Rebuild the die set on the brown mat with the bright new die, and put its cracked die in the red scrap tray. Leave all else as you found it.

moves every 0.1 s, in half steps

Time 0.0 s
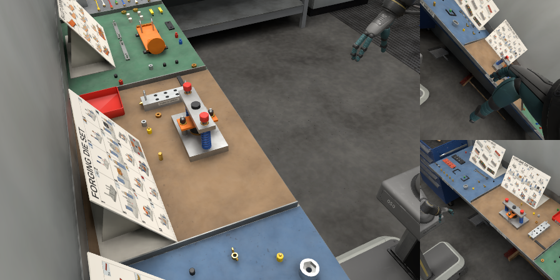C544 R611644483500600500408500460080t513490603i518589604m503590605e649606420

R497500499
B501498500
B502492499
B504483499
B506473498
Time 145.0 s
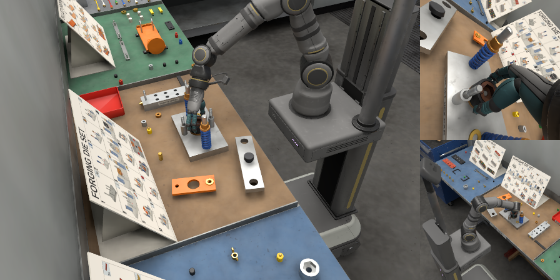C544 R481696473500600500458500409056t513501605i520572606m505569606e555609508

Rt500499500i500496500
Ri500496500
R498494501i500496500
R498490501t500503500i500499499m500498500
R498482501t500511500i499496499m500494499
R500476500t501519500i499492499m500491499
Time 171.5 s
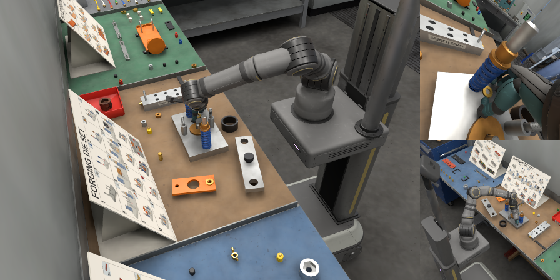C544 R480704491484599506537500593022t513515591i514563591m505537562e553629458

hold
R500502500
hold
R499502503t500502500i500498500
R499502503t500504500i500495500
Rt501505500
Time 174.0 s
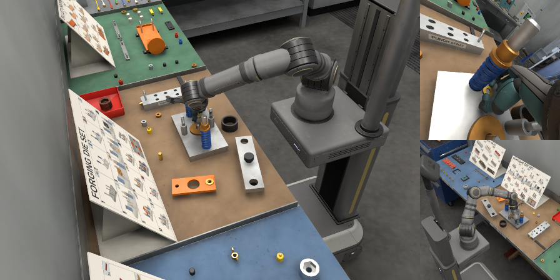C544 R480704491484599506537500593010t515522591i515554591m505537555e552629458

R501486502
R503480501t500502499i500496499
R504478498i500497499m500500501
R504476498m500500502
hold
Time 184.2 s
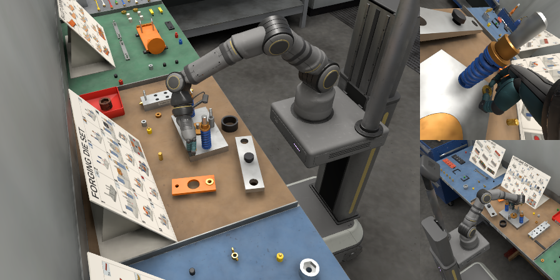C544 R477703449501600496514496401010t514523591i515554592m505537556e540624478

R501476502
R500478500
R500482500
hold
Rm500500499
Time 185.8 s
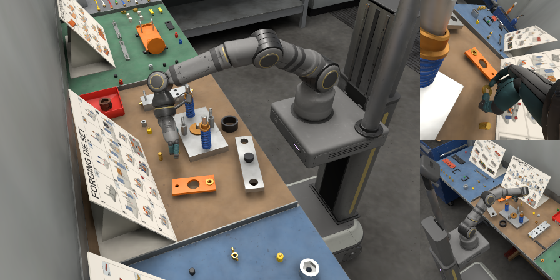C544 R464696438501600496514496401010t515523590i515554592m505538553e532633476

R487502440
R497506437
R506510438
R511512438
R513514439
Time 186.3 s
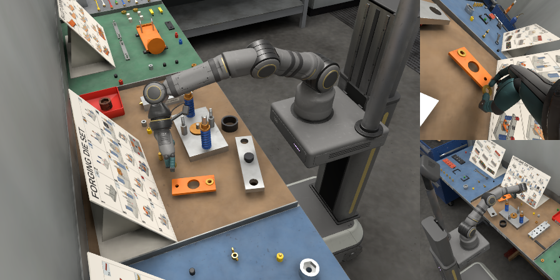C544 R463697425501600496514496401010t515523590i515554592m505538553e531639472

R512516441
R511516448
R513520457
R511520466
R510514478498500501500
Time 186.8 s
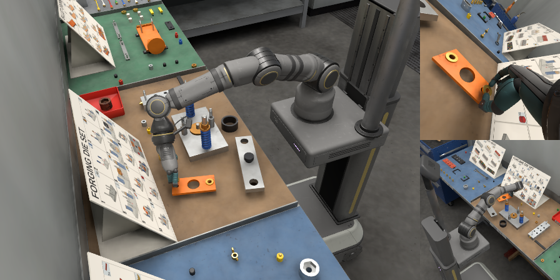C544 R466701415501600496514496401010t515523590i515554592m505538553e531642469

hold
R501502497
hold
hold
hold
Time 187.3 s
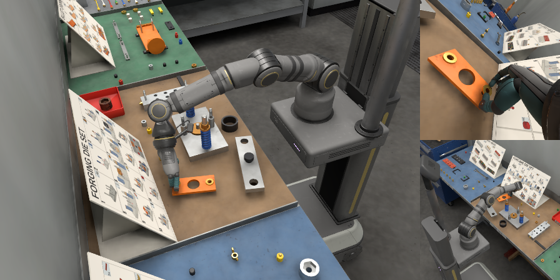C544 R466702413501600496514495401010t515523590i515554592m505538553e531643468

R499502503
R497506503
R497510503e501508493
R499510503
R501508502
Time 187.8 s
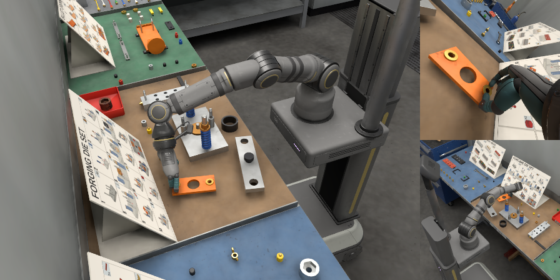C544 R466704414501600496514495401010t515523590i515554592m505538553e531644467

R501506502
hold
hold
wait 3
R500500500
R500502500t499502499i500496498
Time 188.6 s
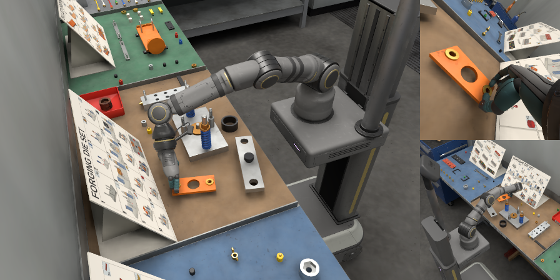C544 R466704414501600496514495401010t515523590i515554592m505538553e531644467

Rt500501500i500498500
Rt500499500i500501500
Rt500498500
Rt500497500i500503500
R501500502t500497500i500503500
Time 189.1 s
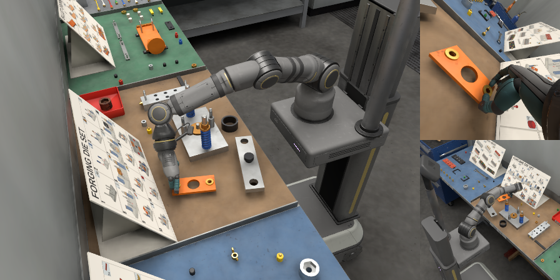C544 R466705413501600496514495401013t515521590i515556592m505538553e531644467

R501496502t499494501i499507500m500500501
R501484502t499493501m500499504
R501470502t499493501m500499506
R499456503t499498500m500499506
R499452503t500502499m500500505
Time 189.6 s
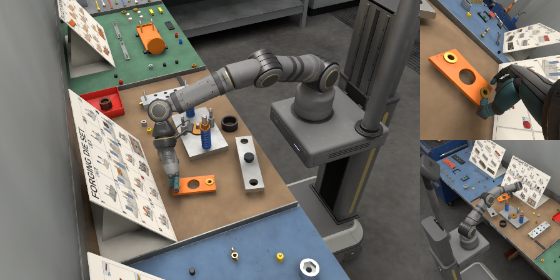C544 R466701413501600496514495401023t513513591i514562592m505536559e532643467

R498452501
R500456500
R500468500m500500501
hold
hold
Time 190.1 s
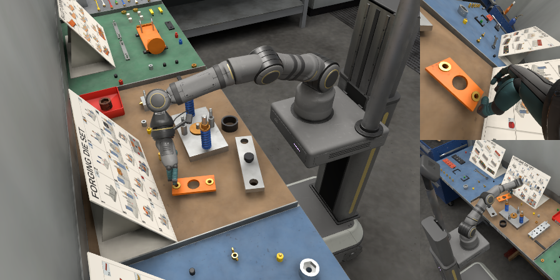C544 R466694413501600496514495401021t514516590i514563592m505536562e532641468

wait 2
Rt500500501i500501501
Rt500496507i500506508m499501510
Rt500487513i502516513m499512530
Rt502478512i504521510m499531539
Rt500478506i506518504m501549531
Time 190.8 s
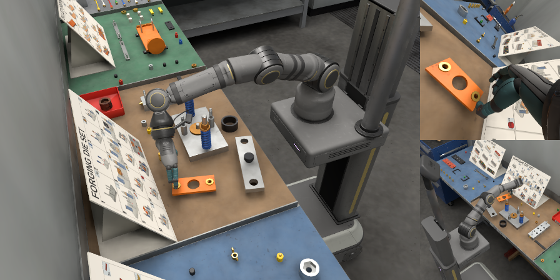C544 R466694413501600496514495401046t514504603i515579605m504547592e532641468

Rt499487501m501537514
Rt498494499m501523502
Ri501501500m501511499
hold
R504488498500502500500t500506501i500492501m500494499
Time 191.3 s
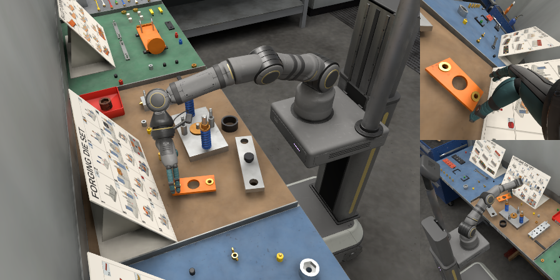C544 R466694413501600496514495401080t513490603i520589604m506589606e532641468

R514466491500504500500t500511501i500488501m500489500
R537454472502510499500t500512501i500488500m500488500
R572462447503516501500t500504500i501500500m500499500
R600478425503522501500t500508500i500498500m500498500
R620490411503524501500t500503500i500497500m500497500
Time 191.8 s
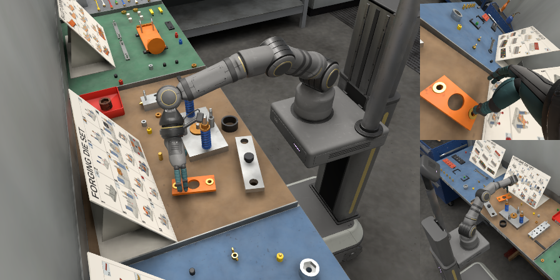C544 R475688406500600497507497400064t513502605i520579606m505579605e541632465

R625496409502524499500i500497500m500497500e601442475
R628498405502524499500
R626500406502524499500t500502500i500499500m500499500
R628498405502524499500t500507500i500497500m500497500
R626498406500524500500t500501500i499500500m500499500
